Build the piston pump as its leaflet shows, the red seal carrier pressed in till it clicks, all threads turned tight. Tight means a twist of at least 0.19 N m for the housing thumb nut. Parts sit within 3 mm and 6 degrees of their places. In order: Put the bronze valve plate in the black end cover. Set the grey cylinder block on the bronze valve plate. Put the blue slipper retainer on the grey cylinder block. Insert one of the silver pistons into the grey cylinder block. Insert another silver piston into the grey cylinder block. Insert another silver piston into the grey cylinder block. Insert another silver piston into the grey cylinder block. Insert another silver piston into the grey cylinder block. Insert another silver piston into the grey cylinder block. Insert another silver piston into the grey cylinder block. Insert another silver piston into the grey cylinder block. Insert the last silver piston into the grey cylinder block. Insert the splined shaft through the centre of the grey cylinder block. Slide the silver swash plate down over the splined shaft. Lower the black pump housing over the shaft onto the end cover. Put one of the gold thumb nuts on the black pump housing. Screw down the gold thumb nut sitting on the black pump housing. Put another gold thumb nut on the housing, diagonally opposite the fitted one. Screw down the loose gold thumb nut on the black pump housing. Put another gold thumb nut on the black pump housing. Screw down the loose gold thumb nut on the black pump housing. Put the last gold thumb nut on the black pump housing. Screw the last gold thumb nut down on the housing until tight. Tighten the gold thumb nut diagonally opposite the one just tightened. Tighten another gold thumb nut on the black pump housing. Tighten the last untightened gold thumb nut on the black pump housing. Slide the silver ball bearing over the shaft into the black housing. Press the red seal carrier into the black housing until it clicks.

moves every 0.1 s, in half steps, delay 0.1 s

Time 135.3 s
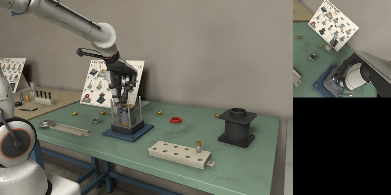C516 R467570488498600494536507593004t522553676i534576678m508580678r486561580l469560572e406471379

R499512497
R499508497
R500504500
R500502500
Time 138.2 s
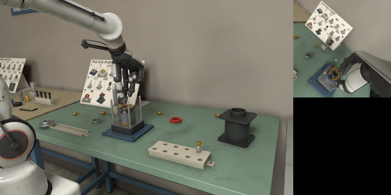C516 R479562478497600496538505592026t521543677i533591679m509590678r486557594l469555584e402472377

R578516430501506498500l501500500
R580518431499506497500
R578518430499506497500
R578520430499506497500
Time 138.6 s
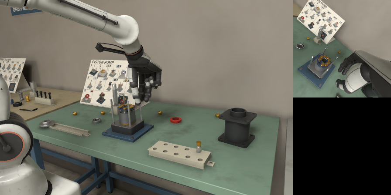C516 R496565463498600497542503591026t521543677i533591679m509590678r486557594l470555584e405471380

R578520430499508497500
R578520430499508497500
R577518432501506498500
R578520430501506498500
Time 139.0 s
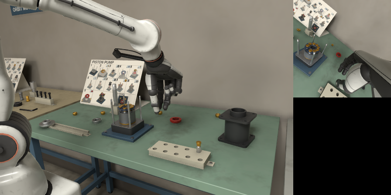C516 R513569447498600499547502588026t521543677i533591679m509590678r486557594l470555584e413471384

R577522432499506497500
R576526434500506496500
R568532440500506496500
R558536448
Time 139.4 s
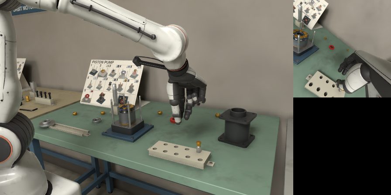C516 R530574433499600501550500586026t521543677i533591679m509590678r486557594l470555584e425473385

R543538463
R525540478498502499500
R509532489
R501514498
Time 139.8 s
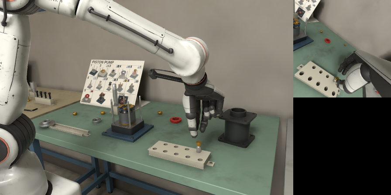C516 R538583425499600500552500586026t521543677i533591679m509590678r486557594l470555584e434475385

hold
R497498501
hold
hold
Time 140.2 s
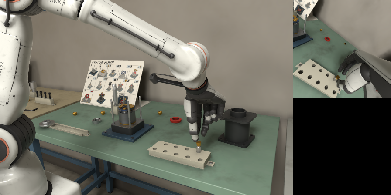C516 R538584425500600500552500585026t521543677i533591679m509590678r486557594l470555584e434475385

hold
hold
hold
R497498501
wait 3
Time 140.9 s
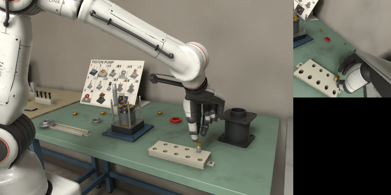C516 R538584426500600500552500585026t521543677i533591679m509590678r486557594l470555584e433475385

R500514500
R502528501
R499530502
R499526502
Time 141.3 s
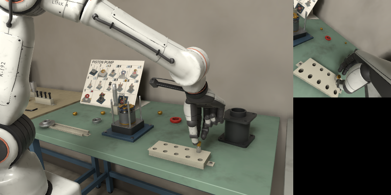C516 R539589426500600500552500585026t521543677i533591679m509590678r486557594l470555584e436476385

R500520500
R500516500501500498500
R498508499
hold
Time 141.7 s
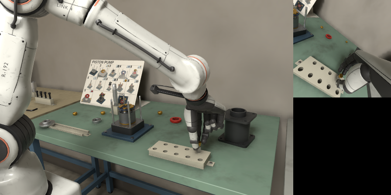C516 R539593426500600500552500586026t521543677i533591679m509590678r486557594l470555584e437476385

hold
Rt500503500i501496500m500497500
Rt500505500i501494500m500495500
Rt500505500i500493499
Rt500505500i500493499m500495500
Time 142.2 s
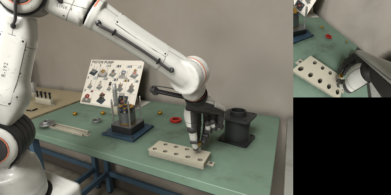C516 R539592426500600500552499586019t521546677i534586679m509587678r486557594l470555584e437476385

Rt500505500i500494500m500495500
Rt500505500m500495500
Rt500505500i500495500m500495500
Rt500500499i500494500m500500499
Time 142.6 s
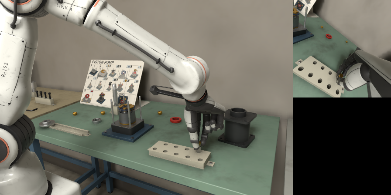C516 R539592426500600500552499586009t522551677i534580679m509582678r486557594l470555584e437476385

Rt500503499i499498499m500498499
Rt500509497i499498498m500496498r500500498l500500498
Rt501514496i499497498m499494498r500500496l501500496
Rt501510497i499497499m499495498r500500496
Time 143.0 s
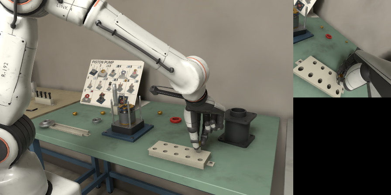C516 R539593426500600500552499586006t521552676i534578678m509581678r486557592l470555583e437476385

R500496500t501508498i499496499r500500496l501501496
R500486500m500495498r500500496l501501496
R497474501r500500496
R497460501r500501496l500501497
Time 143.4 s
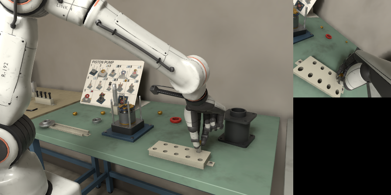C516 R539591426500600500552499585004t521554676i534578678m508581678r486557587l470556578e436476385

R497450501r499501496l500501497
R486440508
R474432520r499501496l500501497
R455432536t501509497i499495498m500495498
